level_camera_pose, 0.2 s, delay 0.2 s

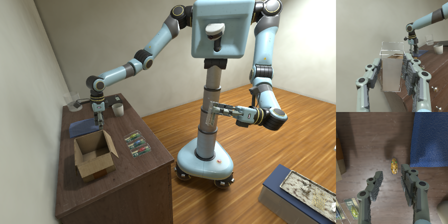R -382 459 669, -14 99 -9, -49 1 87, 36. L 158 281 498, -98 -18 9, 2 35 94, 41. Camera 514, -2 50 86, 100 4 0
R404615417486599491451501587036 L539570374402482509502535594041

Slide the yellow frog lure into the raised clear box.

R406622419487599491451501587032 L540570374402482509502535594039
